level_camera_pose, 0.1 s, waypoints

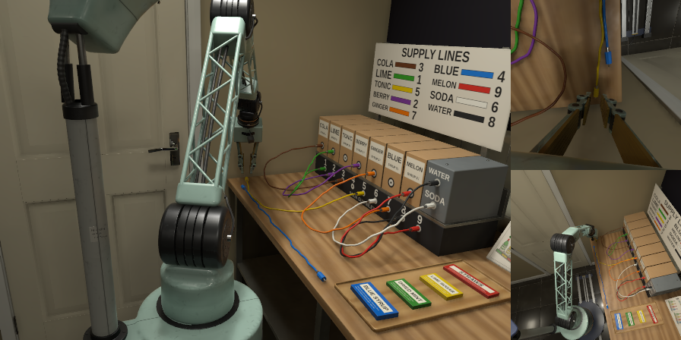R -24 569 1737, -1 94 34, -100 0 -4, 25. Base. Camera 638, 1 32 95, 100 -2 0
R494642684499594534400500496025 B500500500

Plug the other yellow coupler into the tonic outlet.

R494649684499594534400500497025
